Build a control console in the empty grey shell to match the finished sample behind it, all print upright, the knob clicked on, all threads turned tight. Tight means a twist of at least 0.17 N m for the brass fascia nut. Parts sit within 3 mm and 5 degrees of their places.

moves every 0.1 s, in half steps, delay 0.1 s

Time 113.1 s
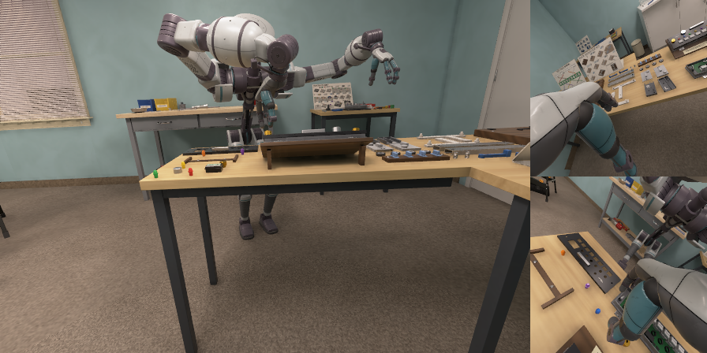C518 R494523477499600492458507590038t523520642i522603653m508554593e417440506 L646487583500600499468501595119t522514652i530370654m506370654e627457719

R416500411481434514500t501502495i502493489e485480507
R418500410480436517500t500503498i499501506m500500499e479480508
R415502409479436520500t500500499i499502503m500500501e471478511
R415500409482438521500t499499501i500499496m500500501e467480511
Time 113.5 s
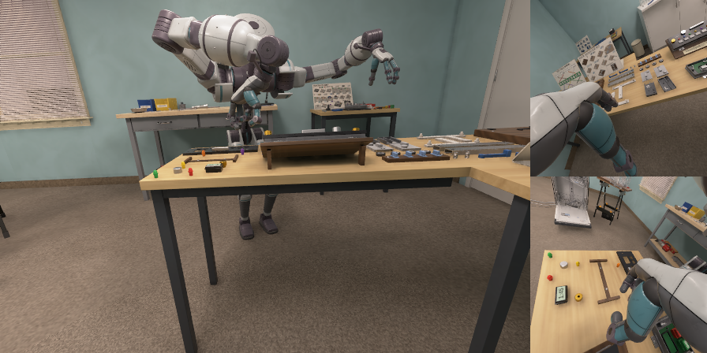C518 R476524457497598478420511559031t524525633i523597646m508554592e412437507 L646487583500600499468501595119t522514652i530370654m506370654e627457719

R417504413482444521500t500501502i501495493m500500499e460488511
R426534424483450518500t500504501i501494496m500499496
R442562437485456517500t501507499i501493499e457540496
R468578464488466515500m500500496e473550491
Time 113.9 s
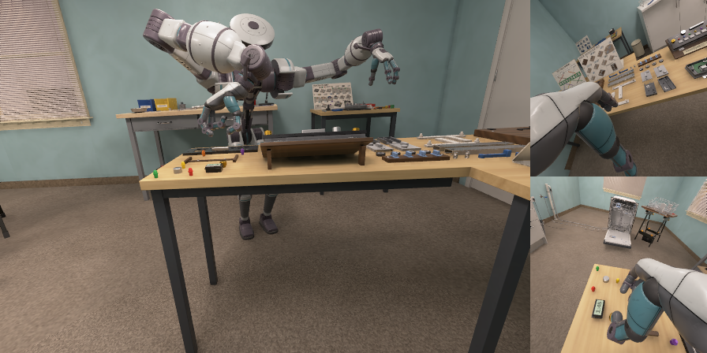C518 R459528439496594467402503521026t524526635i524591640m508554591e404435509 L646487583500600499468501595119t522514652i530370654m506370654e627457719

R489578486489476509500t500503499m500500496
R502554499493486504500m500500496
R502528503497496502500t500493500i500505496m500500505
R502512503t500493500
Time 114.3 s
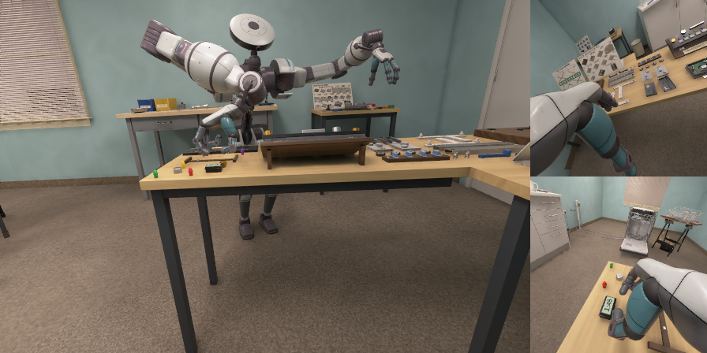C518 R456541435496592461400498506020t524531634i524587639m508554586e400444507 L646487583500600500468501595119t522514652i530370654m506370654e627457719

Rm500501506
Ri500502499
hold
hold
R497502492
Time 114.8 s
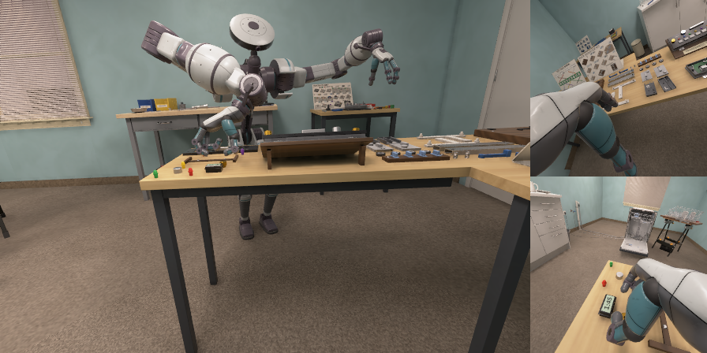C518 R456542435495592461400498507029t524524634i524592635m508554593e401445507 L646487583500600499468501595119t522514652i530370654m506370654e627457719

R494506483
R493518474
R494528471
R497526481
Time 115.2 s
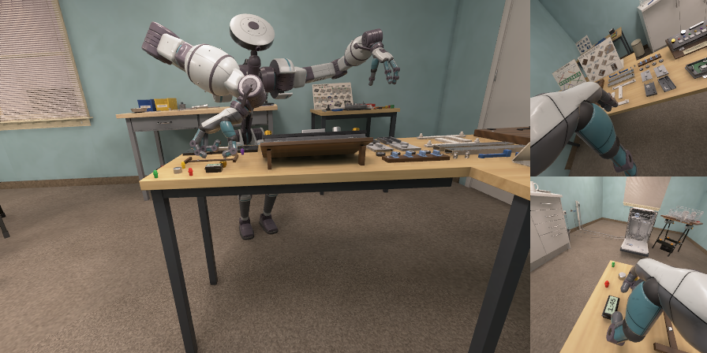C518 R455544432495592461400498507029t524524634i524593635m508554593e402446506 L646487583500600499468501595119t522514652i530370654m506370654e627457719

R497518492e495522496
hold
R498502501
hold
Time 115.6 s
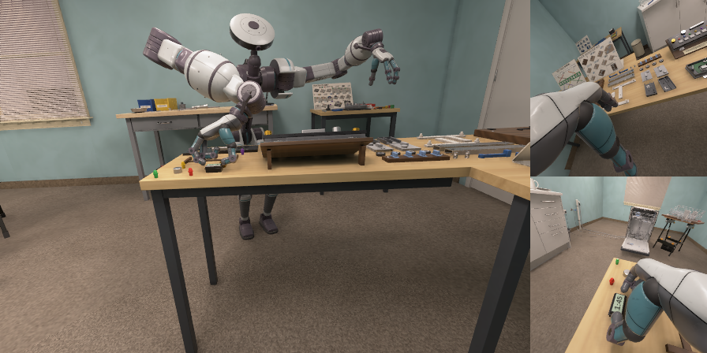C518 R454548429495592461400498507029t524524634i524593635m508554593e402450505 L646487583500600499468501595119t522514652i530370654m506370654e627457719

hold
Rt500501500i500498500
Rt500504500i501495500
hold
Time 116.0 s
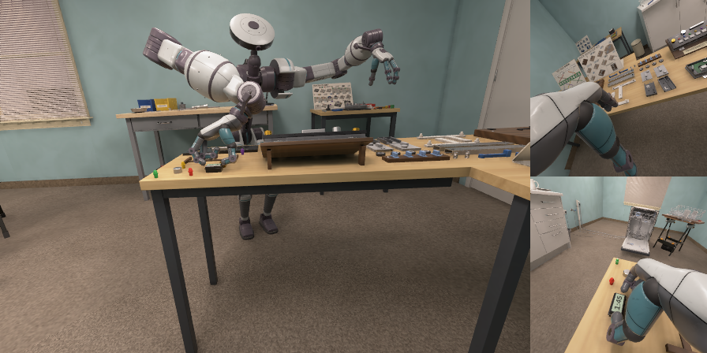C518 R454548430495592461400498507029t524524634i524592635m508554593e402451505 L646487583500600499468501595119t522514652i530370654m506370654e627457719

Rt500504500i501495500
Rt500501500i500499500
Rt500504498i500495498m500500499
Rt500508497i501491496m500499496
Rt501512496i502488495
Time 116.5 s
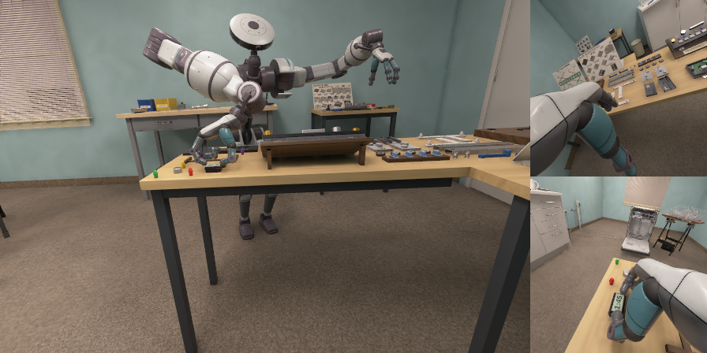C518 R454548430495592461400498507024t524527634i525588636m508554593e402451505 L646487583500600499468501595119t522514652i530370654m506370654e627457719

R500498500m500500496
R500488500t501513496i502487495m500500496
R500474500m500500496
R501452502m500500496
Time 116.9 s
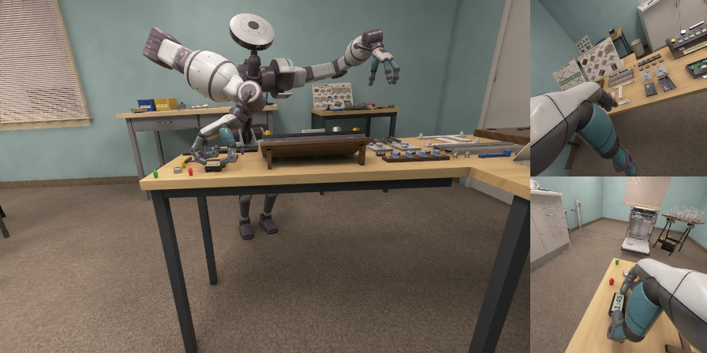C518 R454547430495592461400498507024t524527634i525588635m509554588e402450506 L646487583500600499468501595119t522514652i530370654m506370654e627457719

R508436509
R527432535m500500496
R548446562
R564468580m500500496e527472502
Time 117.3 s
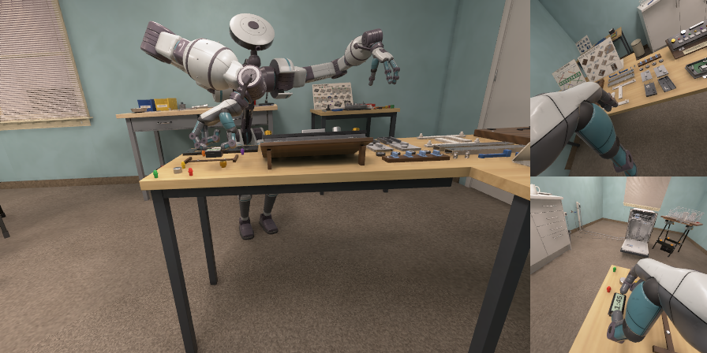C518 R456537431496592461400498507024t524527634i525588635m509554584e400444507 L646487583500600499468501595119t522514652i530370654m506370654e627457719

R574490591e538482497
R575502597m500501498e546488495
R575504597
R575502597
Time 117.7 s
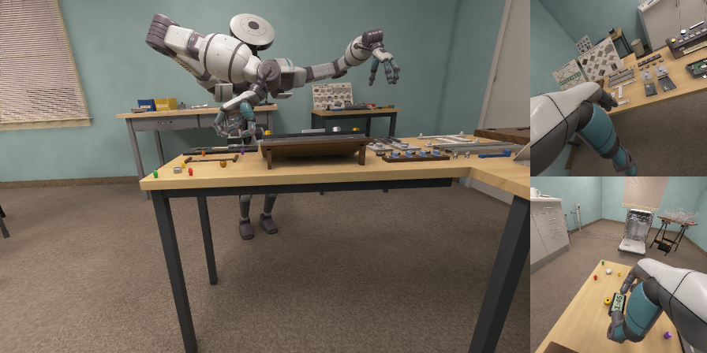C518 R470531449496592460400498506024t524527634i525588635m509554580e407439507 L646487583500600500468500595119t522514652i530370654m506370654e627457719

R577504596
R577504596
R577502596e582478503
R575502597e592462511
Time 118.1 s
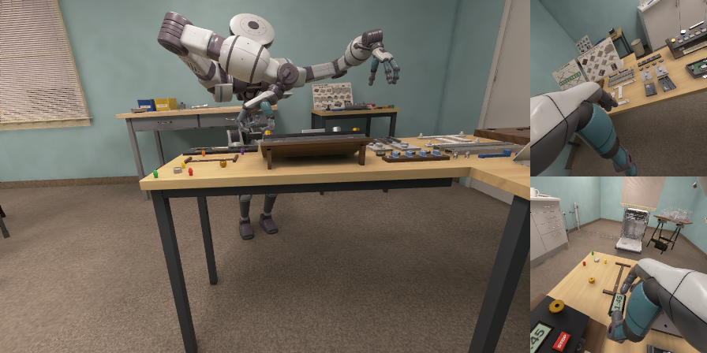C518 R488531472496592460400498506025t524527634i525588635m509555579e419439506 L646487583500600500468500595119t522514652i530370654m506370654e627457719

R575502597503502501500e589474510
R571516595
R563530581
R542544552
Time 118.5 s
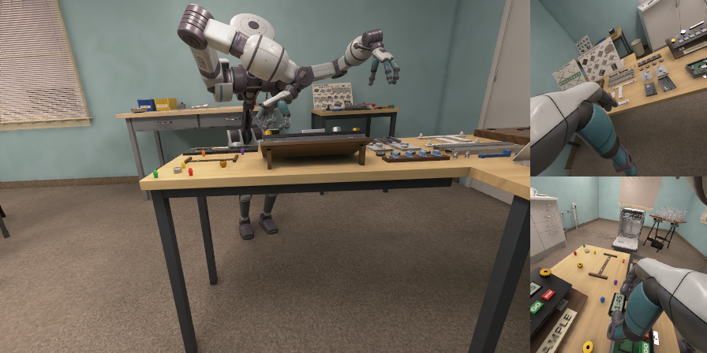C518 R505532493495592460400498507025t524527634i525588635m509555579e439435507 L646487583500600499468501595119t522514652i530370654m506370654e627456719

R519550523
R505540508
R501520502
R500506500
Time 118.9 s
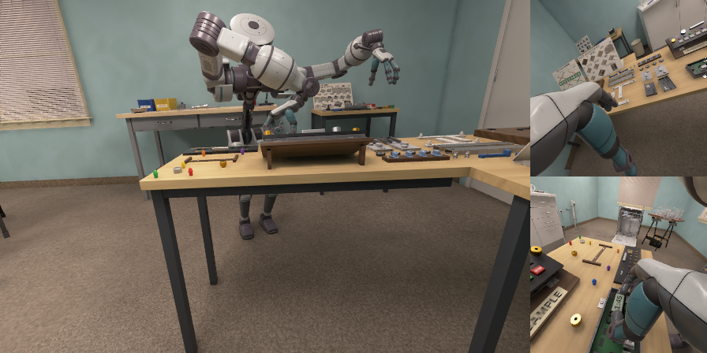C518 R510541500495592461400497507025t524527634i525588635m509555579e447441507 L646487583500600500468500595119t522514652i530370654m506370654e627457719

hold
hold
hold
R503506501
R506510501500498500500
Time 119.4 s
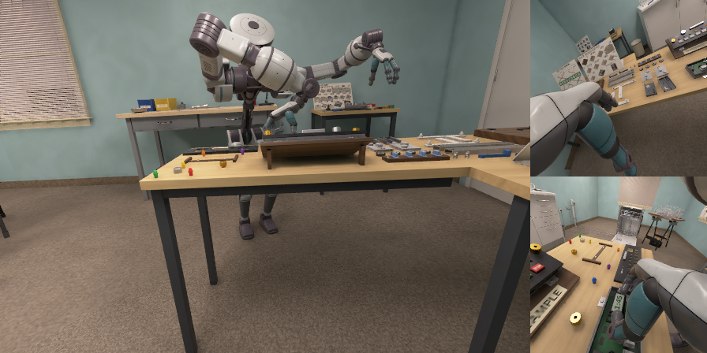C518 R510542500495592461400498507025t524527634i525588635m509555579e447442506 L646487583500600499468501595119t522514652i530370654m506370654e627457719

R504512500
R502510499
R502510499
R500506500
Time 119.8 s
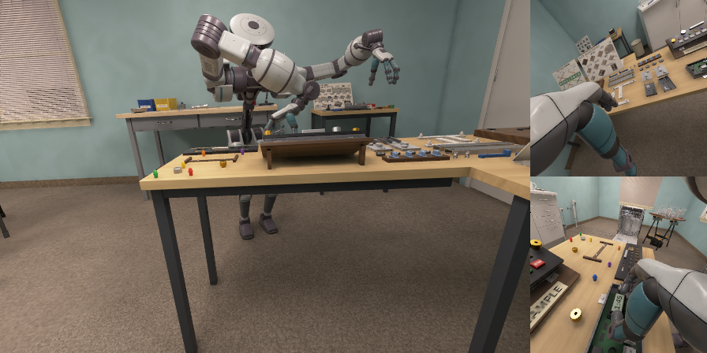C518 R511544500495592461400498506025t524527634i525588635m509555579e448443506 L646487583500600499468501595119t522514652i530370654m506370654e627457719

R500504500
hold
hold
hold
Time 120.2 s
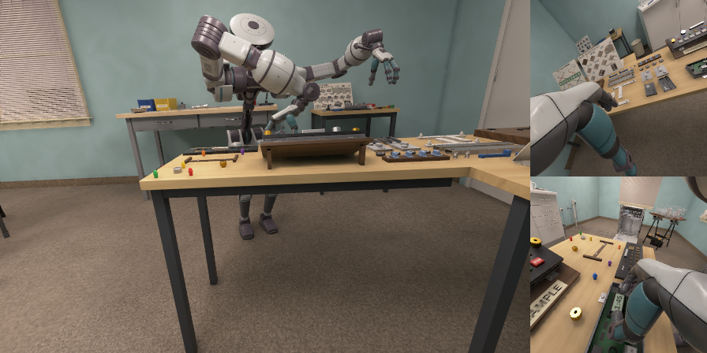C518 R511545500495592461400498506025t524527634i525588635m509555579e448444506 L646487583500600499468501595119t522514652i530370654m506370654e627457719

Rt500507498i501493498
Rt500501500i500499500
Rt500499500i500501500
hold
Rt500498500i500502500
Rt500497500i500503500m500499504
Rt500498500m500500507
